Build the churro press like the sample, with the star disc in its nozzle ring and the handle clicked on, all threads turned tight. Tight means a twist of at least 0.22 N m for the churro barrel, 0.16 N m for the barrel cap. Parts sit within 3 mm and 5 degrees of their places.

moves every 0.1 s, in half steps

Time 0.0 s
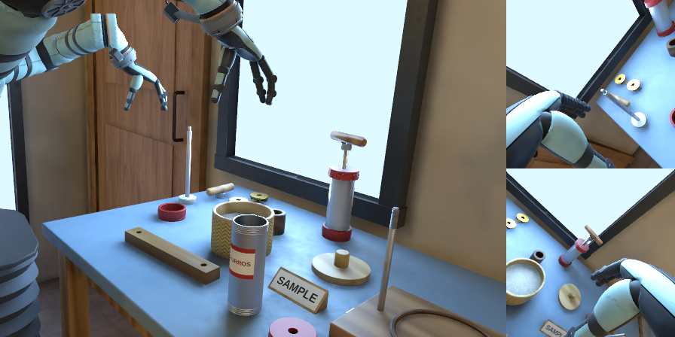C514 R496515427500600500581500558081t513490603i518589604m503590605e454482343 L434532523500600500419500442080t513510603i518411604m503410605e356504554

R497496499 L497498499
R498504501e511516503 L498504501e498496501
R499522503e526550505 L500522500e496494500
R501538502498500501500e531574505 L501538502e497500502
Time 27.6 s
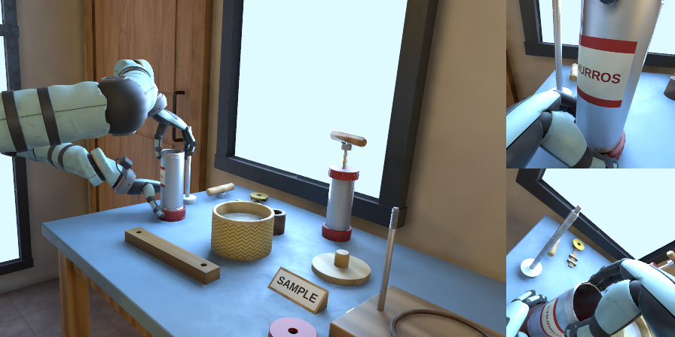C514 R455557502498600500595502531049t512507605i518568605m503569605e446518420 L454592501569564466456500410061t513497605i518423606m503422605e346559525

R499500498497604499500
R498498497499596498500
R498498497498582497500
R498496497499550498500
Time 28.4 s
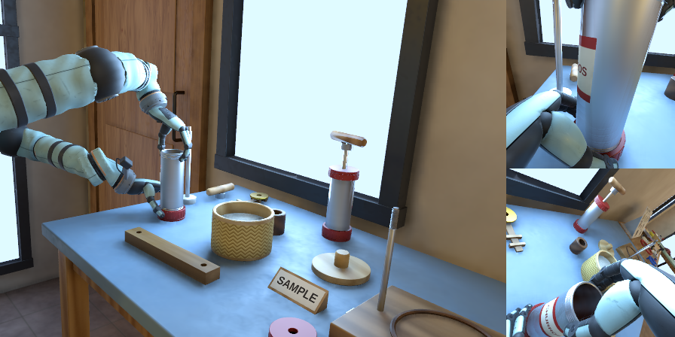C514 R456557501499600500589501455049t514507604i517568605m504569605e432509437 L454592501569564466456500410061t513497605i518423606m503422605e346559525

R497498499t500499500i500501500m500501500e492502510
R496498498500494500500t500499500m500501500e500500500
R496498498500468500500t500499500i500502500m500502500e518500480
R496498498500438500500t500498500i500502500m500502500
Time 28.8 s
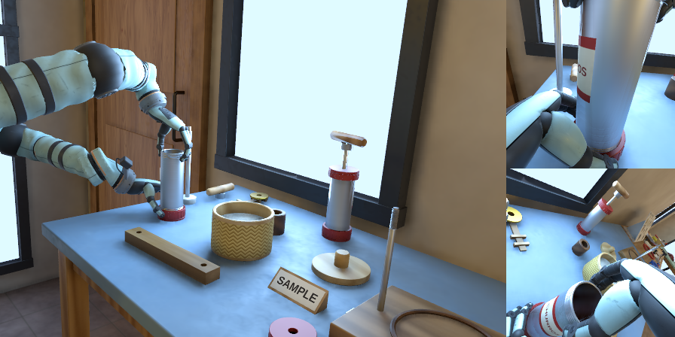C514 R455557501499600499593501464053t514505604i517571605m503570605e433507435 L454592502569564466456500410061t513497605i518423606m503422605e346558525

R496498498502416499500t500495500i500506500m500506500
R496496498502404499500i500509500m500507500e563550426
R498494497502400499500t499497500i500506500m500506500
R498494497503400501500
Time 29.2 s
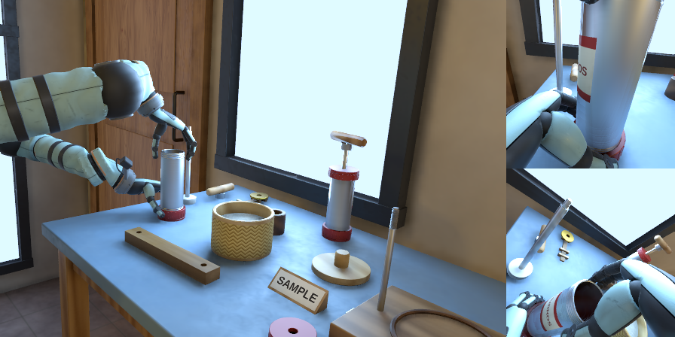C514 R455557501500600499595500532065t513500604i518579605m503577605e446515420 L454592501569564466456500410061t513497605i518423606m503422605e346559525

R496496498501400502500
R498498497500400500500i500499500
R499498498501400502500
R499498498501400502500
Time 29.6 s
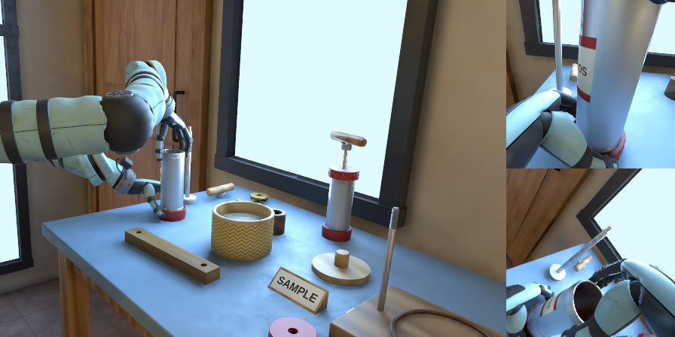C514 R455557501500600499546501589066t513500604i518579605m503579605e452526407 L454592501569564466456500410061t513497605i518423606m503422605e346559525

R500498500501398502500
R498498501501398502500
R496498500500400500500
R497498499500400500500
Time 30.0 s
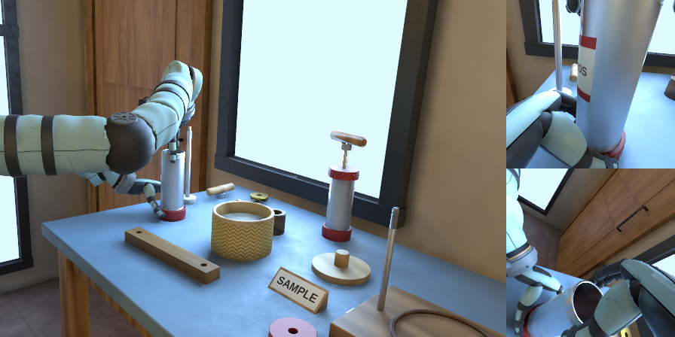C514 R455557501500600499472501596066t513500604i518578605m503579605e451533411 L454592501569564466456500410061t513497605i518423606m503422605e346559525

R497496499500406500500
R496496500500420500500 Lt500478498m501507500
R496498500500452500500
R494498499
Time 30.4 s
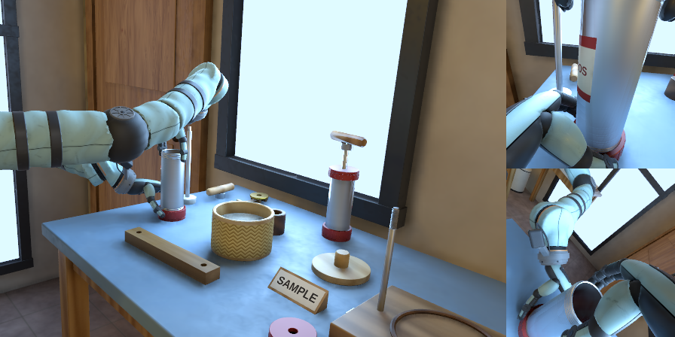C514 R455557501499600500425499566066t513500604i518578605m503579605e445532424 L454592502569564466456500410061t513497605i518423606m504422605e346559525

hold
hold
hold
hold
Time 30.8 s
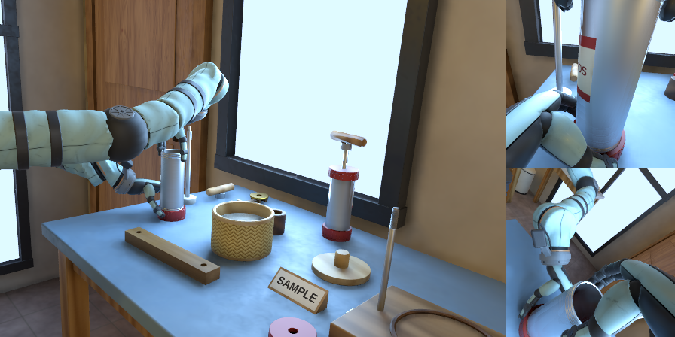C514 R455557501499600500424500565066t513500604i518578605m503579605e445532424 L454592501569564466456500410061t513497604i518423606m504422605e346559525

R497496499
R498496501
hold
hold
hold
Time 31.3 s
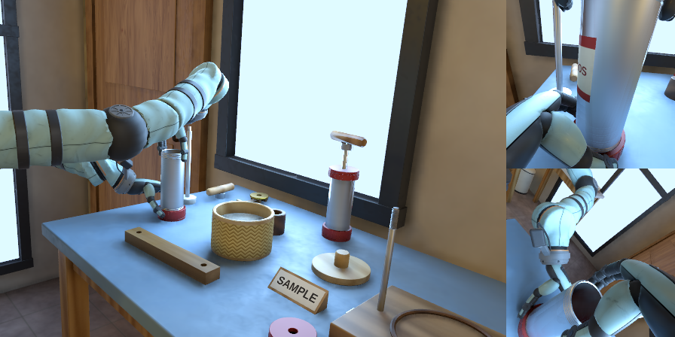C514 R455557501499600500424500566066t513500604i518578605m503579605e445532425 L454592501569564466456500410061t513497604i518423606m504422605e346559525

R498496497501500497500t500506500i500494500m500494500 Lt501474497i499517499m500509499
R497496495t500512500i500488500m500489500 Lt501473497
Rt500505500i500497500m500499500
Rt501511500i500493500m500497500
Rt501519498i500488499m500495499
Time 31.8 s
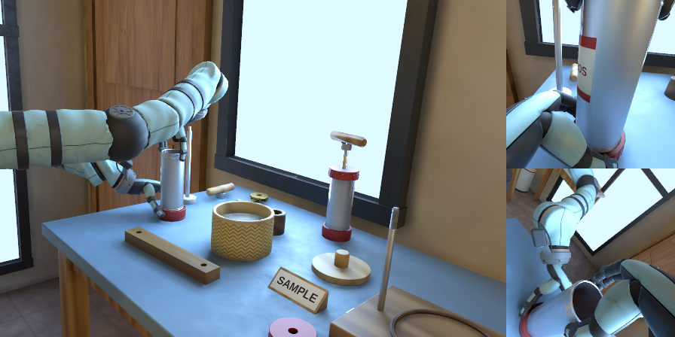C514 R455557501501600500425501566053t513508605i518572605m503573605e445532424 L454592501569564466456500410061t513497605i517423605m503422605e346559525

R496496498500506500500t501523497i500484499m500492499
R497496499500532500500i500484499
R497496499502562499500t502525495i499481497m500491498
R496496498502584499500m500491499
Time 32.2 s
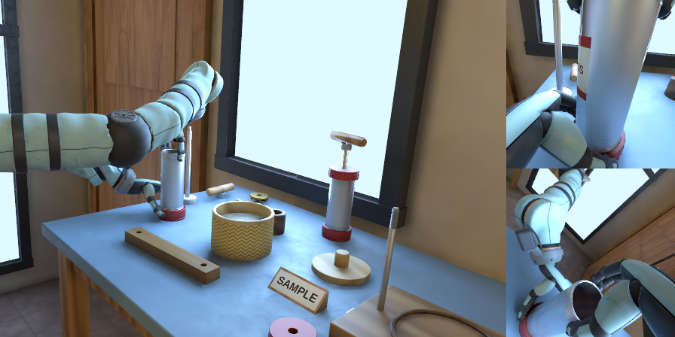C514 R455557501501600500443501582049t512509605i518571605m503571605e449534417 L454592502569564466456500410061t513497605i517423605m503422605e346559525

R496496498501596502500t503525495
R497496499503598501500
R497496499502600499500
R496498500500600500500
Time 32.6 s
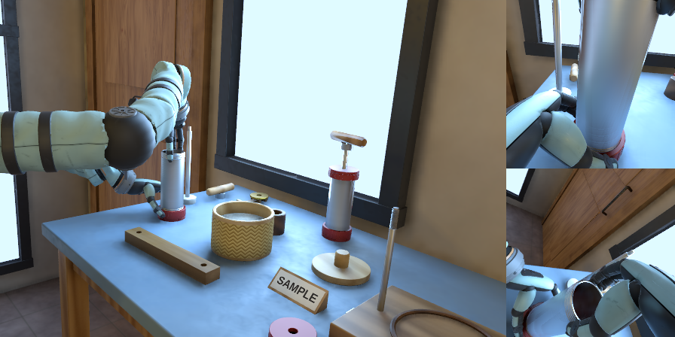C514 R455557501501600500513500599048t512509604i518570605m503570605e452529406 L454592501569564466456500410061t513497605i517423605m503422605e346559525

R496498500501602502500
R497498499501602502500
R497498499500602500500
R496498500499602498500
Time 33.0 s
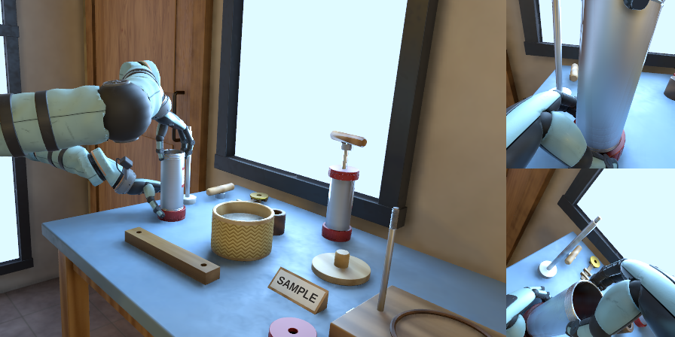C514 R455557501500600500578500563048t512509604i518570605m503570605e449519412 L454592501569564466456500410061t512497605i517423605m503422605e346559525

R498498501499602498500
R497498499500602500500
R497498499500600500500
R497496499499592498500
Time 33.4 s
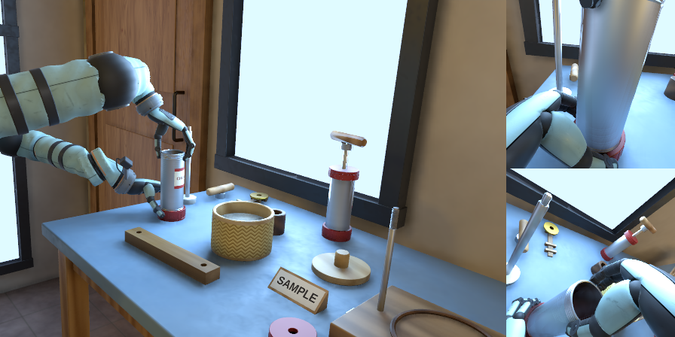C514 R455557501500600501600500492048t512509604i518570605m503570605e439510428 L454592501569564466456500410061t513497605i517423605m503422605e346559525

R497496499499580498500
R497496499500548500500
hold
hold
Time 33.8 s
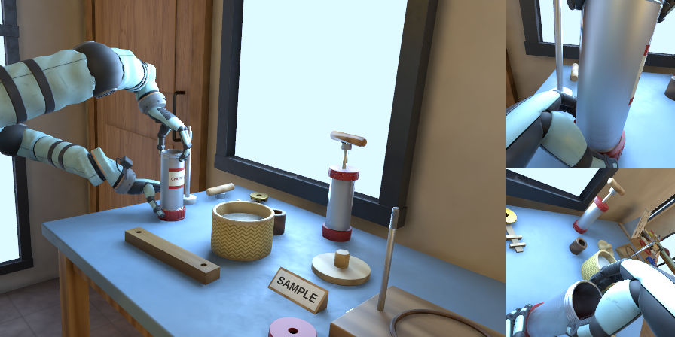C514 R455557502500600500589500455048t512509604i518570605m503570605e431507437 L454592502569564466456500410061t513497605i517423605m503422605e346559525

Rt503525496i499483498m501493499
hold
R496496498
Rt502513499i500491499m500497499
R498496497499502498500t499500500i500499500m499500500
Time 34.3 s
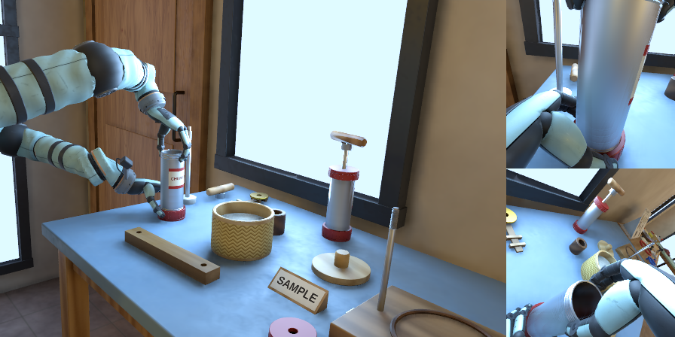C514 R455557501500600500589500455050t513508605i518571605m503570605e431507437 L454592502569564466456500410061t512497605i517423605m503422605e346559525

Rt500499500i500501500m500501500
Rt500499500i500502500m500502500
R497498499500482500500t500499500i500502500m500502500
R497498499500452500500t500498500i500503500m500503500
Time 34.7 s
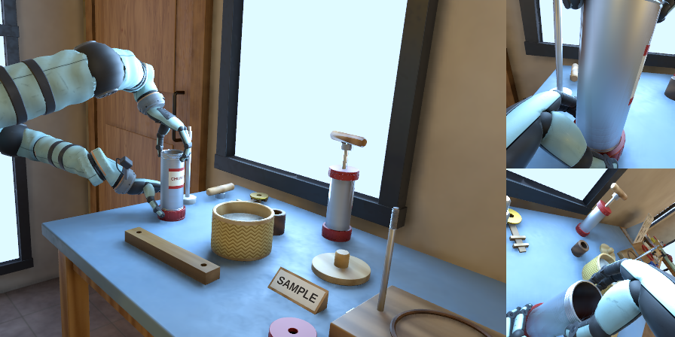C514 R455557502501600500593499464054t512506605i518573605m503572605e432507436 L454592502569564466456500410061t513497605i517423605m503422605e346559525

R498498497501426502500t500492500i500508500m500508500
R500496496501408502500t500493500i500507500m500507500
R500496496500402500500t500496500i500503500m500504500
R499496498500400500500
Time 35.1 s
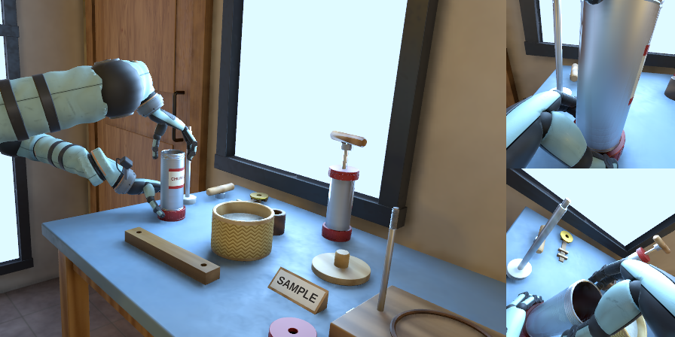C514 R455557501500600500595500532067t512499605i518580605m503579605e444513421 L454592501569564466456500410061t513497605i517423605m503422605e346559525

R497498499500400500500
R497498499500400500500
R497498499501398502500
R499498498501398502500
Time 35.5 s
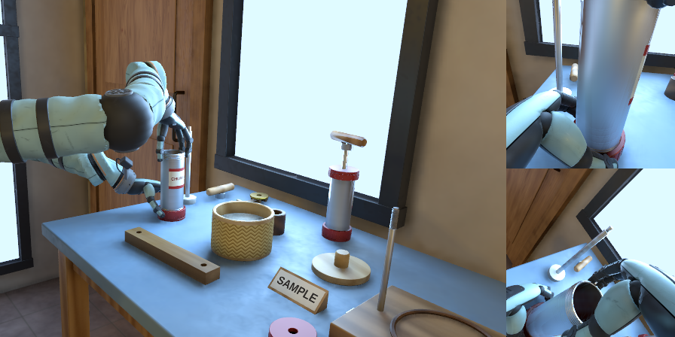C514 R455557501501600499554500584067t512499605i518579605m503579605e451524408 L454592501569564466456500410061t513497605i517423605m503422605e346559525

R499498498501400502500
R497498499499400503500
R497498499500400500500
R497498499500398500500
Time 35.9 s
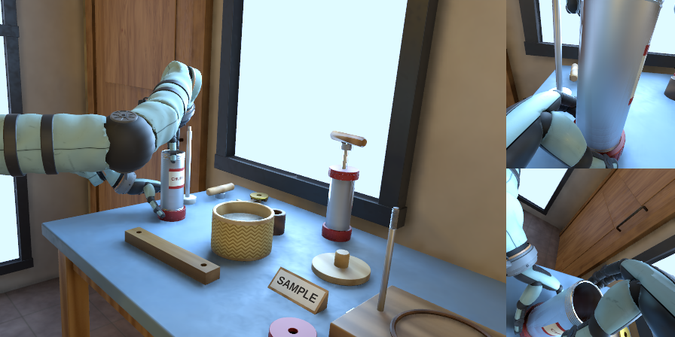C514 R455557501500600500472500596067t512499605i518579605m503579605e452532409 L454592501569564466456500410061t513497605i517423605m503422605e346559525

R497498499500402500500
R496496500500412500500
R494496501500436500500
R496496500501470497500
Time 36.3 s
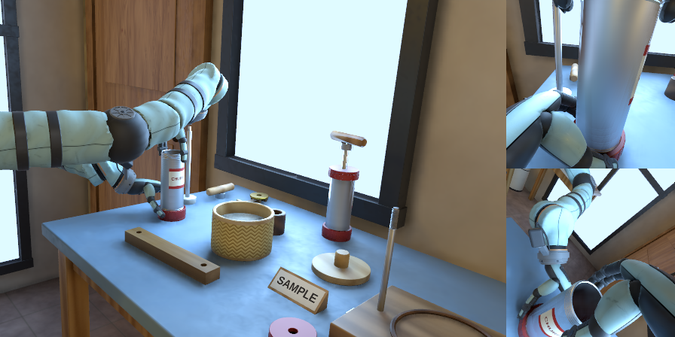C514 R455557501500600500425499566067t512499605i518579605m503579605e446532423 L454592502569564466456500410061t513497605i517423605m503422605e346559525

R496496498
hold
R496498498500500500500
hold
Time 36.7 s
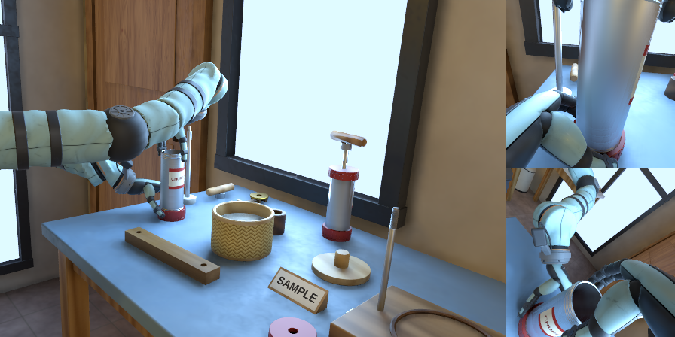C514 R455557501500600501424500565067t512499605i518579605m503579605e446532424 L454592501569564466456500410061t513497605i517423605m503422605e346559525

hold
Rt501505500i500494500m500495500
R498496497500502500500t501510500i500489500m500489500
Rt500511500i500489500m500489500
Rt500503500i500498500m500499500
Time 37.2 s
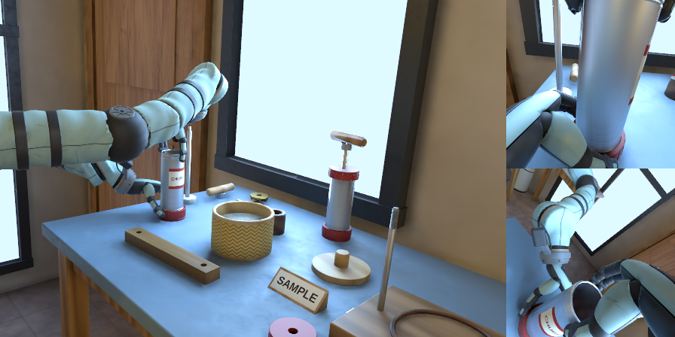C514 R455557501500600501425500566052t513507605i518571605m503571606e446532423 L454592501569564466456500410061t513497605i517423605m503422605e346559525

Rt500509500i500495500m500499500
R497498499499506498500t501519498i499489499m501496499
R497498499499532498500t501523497i499485499m501493499
R497496499500560500500
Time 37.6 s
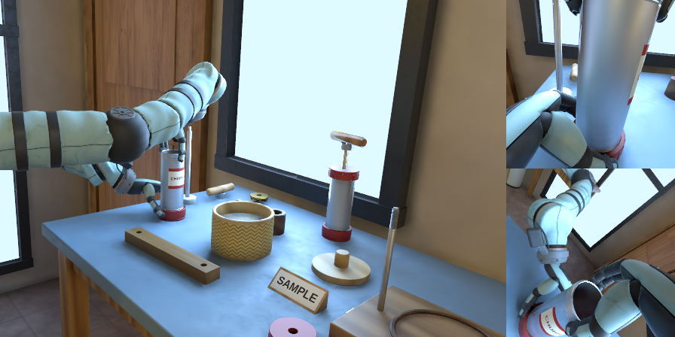C514 R455557501501600500432501573049t513509605i518571605m504571605e447533421 L454592502569564466456500410061t513497605i517423605m503422605e346559525

R496496498501582502500t502524495i499482497m500489498
R496498498502596499500
R497498499502600499500
R497496499501600502500
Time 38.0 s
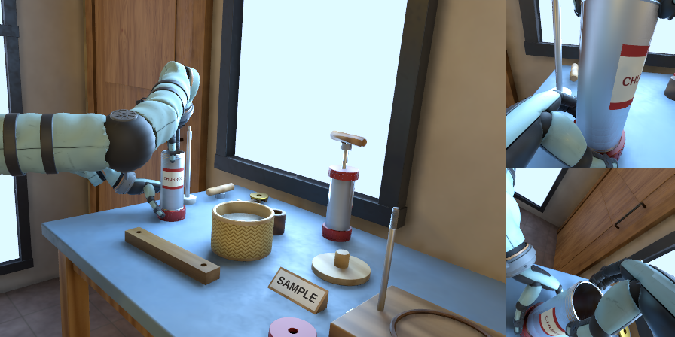C514 R455557501501600500494500600049t512508604i518569605m503570605e452531407 L454592501569564466456500410061t513496605i517423605m503422605e346559525

R497496499501600502500
R497496499500600500500
R497498499500602500500
R496498500500602500500
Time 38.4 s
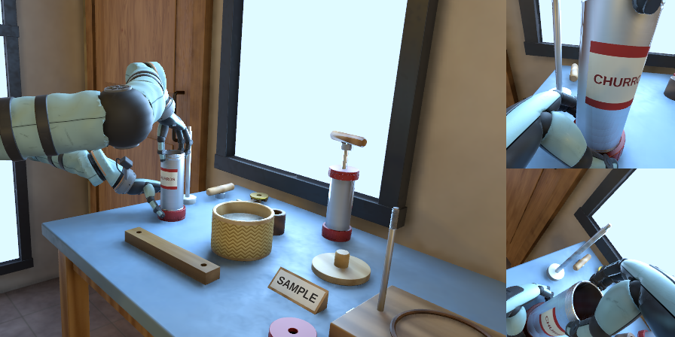C514 R455558501500600500564500576049t513508604i518570605m503570605e451521409 L454592501569564466456500410061t512497605i517423605m503422605e346559525

R496496500500602500500
R497496499500602500500
R497498499499602498500
R497498499497600499500t503524496i499484498m500492499
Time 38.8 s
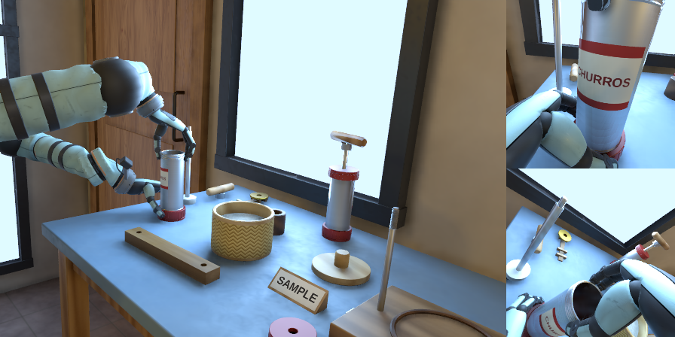C514 R455558501500600501599500510049t513508604i518569605m503570605e442512423 L454592501569564466456500410061t512497605i517423605m503422605e346559525

R497496499498592501500
R497496499500580500500
R496496500499548498500
R496496498499516498500
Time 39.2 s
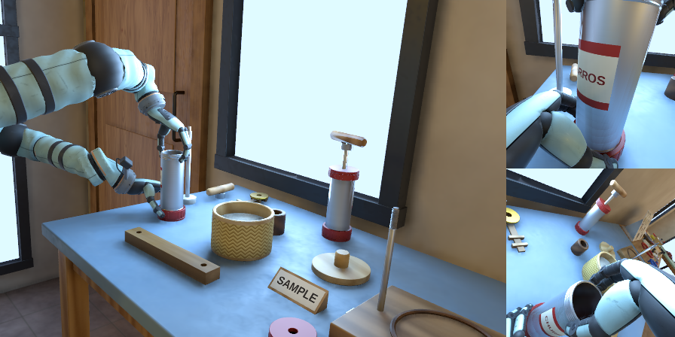C514 R455558501500600500590500456049t513508604i518570605m503570605e431507437 L454592502569564466456500410061t513497605i517423605m503422605e346559525

hold
R498496497
hold
R497496499
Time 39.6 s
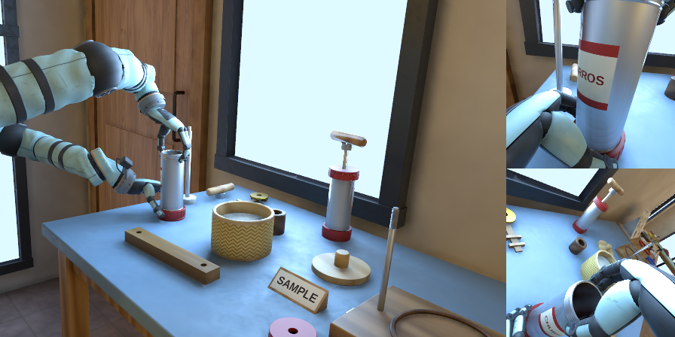C514 R455558501501600500589500455049t514508604i518570605m503570605e431507437 L454592502569564466456500410061t512497605i517423605m503422605e346559525

Rt500512499i499492499m501496499
Rt500499500i500499500m500499500 Lt502473497i499517500
Ri500501500m500501500
R496496498500502500500t500499500i500502500m500502500
R496496498500484500500t500499500i500502500m500503500
R498498497500452500500t500498500i500502500m500503500
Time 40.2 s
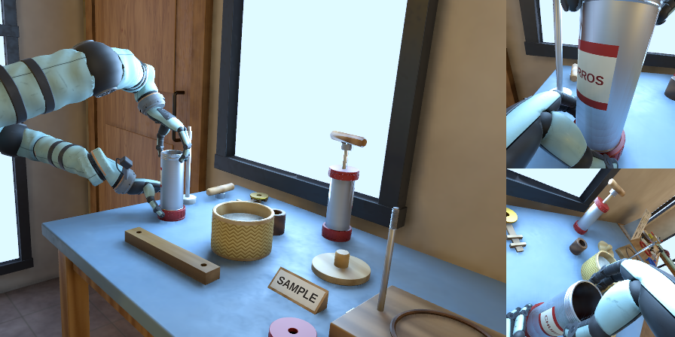C514 R455558501500600500591499459054t513506604i518572605m503572605e432507436 L454592502569564466456500410061t513497605i517423605m503422605e346559525

R498498497500424500500t500493500i500508500m500508500
R499496498500408500500m500506500
R499496498501402502500t499496500i500504500
R499498498501400502500m501501500
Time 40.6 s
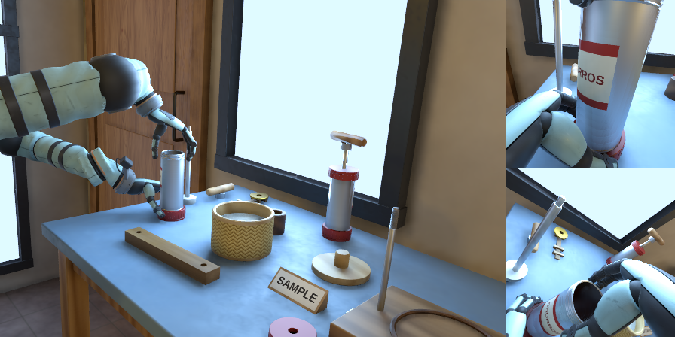C514 R455558501500600500597500523067t513500604i518580605m503579605e444513421 L454592501569564466456500410061t513497605i517423605m503422605e346559525

R499498498500400500500m501500500
R499498498500400500500
R498498497500400500500t500501500
R499498498501400502500
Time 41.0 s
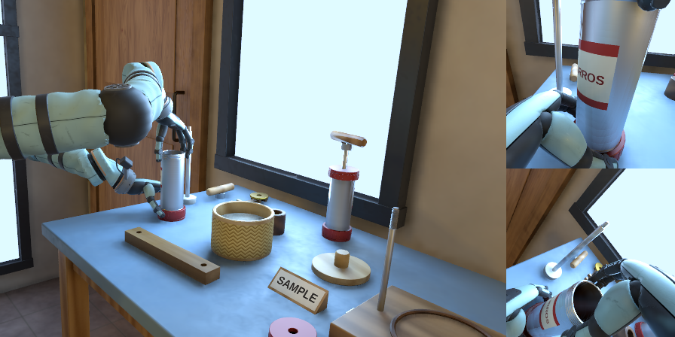C514 R455558501501600499554500584067t513499604i518579605m504579605e451523408 L454592501569564466456500410061t513497605i517423605m503422605e346559525

R497498499501398502500
R497498499499398503500
R498498501498400501500
R498498501500400500500
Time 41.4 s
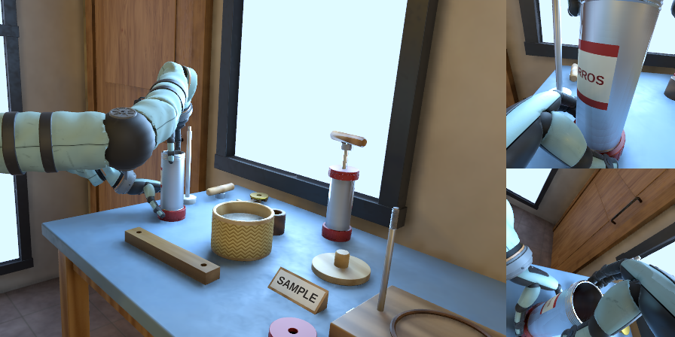C514 R455557501500600499481501598066t513500604i518579605m504579605e452532409 L454592501569564466456500410061t513497605i517423605m503422605e346559525

R497498499500404500500
R496496500500412500500
R494496499502434499500
R494496499502468499500
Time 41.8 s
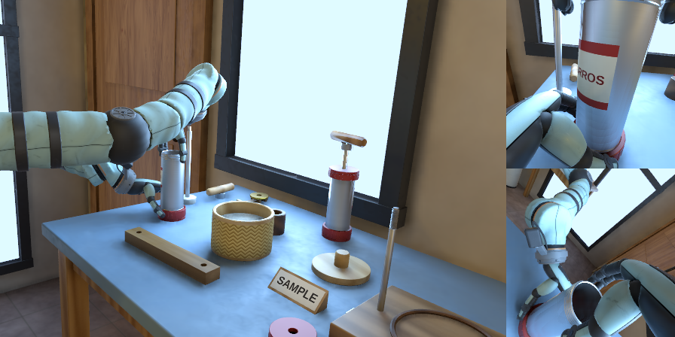C514 R455558501500600500427500568066t513500604i518579605m504579605e446532422 L454592501569564466456500410061t513497605i517423605m503422605e346559525

hold
hold
hold
R497498499499502498500t500506500i500494500m500495500
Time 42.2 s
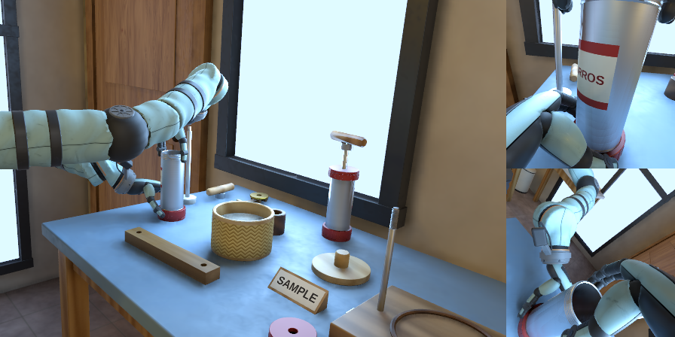C514 R455557501500600501424500565066t513500604i518579605m504579605e446532424 L454592501569564466456500410061t513497605i517423605m503422605e346559525

Rt500512500i500489500m500489500
Rt500502500i500499500m500499500
Rt500507500i499496500m500498500
Rt501515499i499492500m500497499
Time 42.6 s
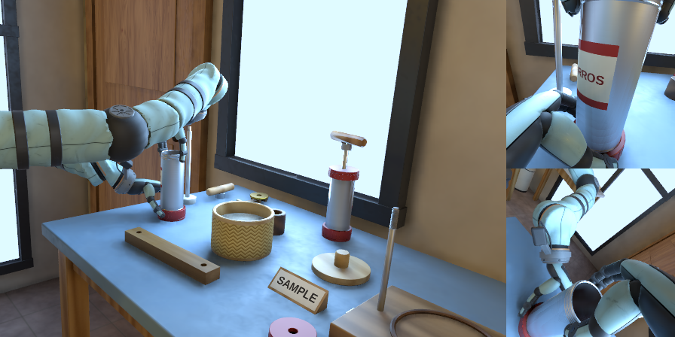C514 R455558501501600500425500566055t513506605i518573605m504574606e446532424 L454592501569564466456500410061t513497605i517423605m503422605e346559525

R496496498500506500500t502525497i499484499m500492499
R496496498500532500500t502523496
R497498499500562500500t502525495i500482498m500491499
R497498499500584500500
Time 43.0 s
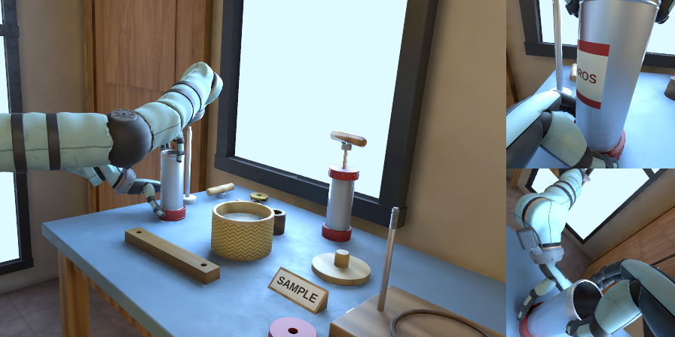C514 R455558501501600500443501582049t512510605i518571606m504571605e449533417 L454592502569564466456500410061t513497605i517423605m503422605e346559525

R496496498500594500500
R496498498503598501500
R497498499503600501500
R497498499500602500500
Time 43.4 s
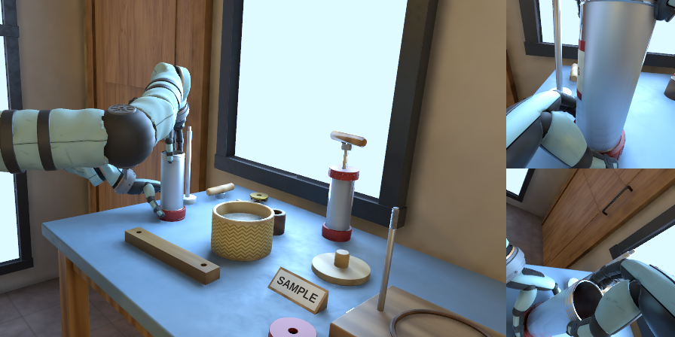C514 R455558501501600500503500600049t512510604i518571606m504571605e452528406 L454592501569564466456500410061t513496605i517423605m503422605e346559525

R497498502500602500500
R497498502500600500500
R497498502500602500500
R498498501500602500500
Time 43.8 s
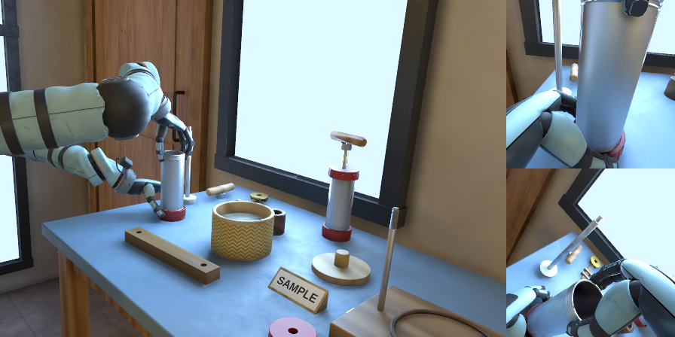C514 R455558501500600500578500563049t512510604i518571606m504571605e449518412 L454592501569564466456500410061t513496605i517423605m503422605e346559525

R497498499500602500500
R497498499500602500500t504525495
R497498499500600500500
R497498499497594499500
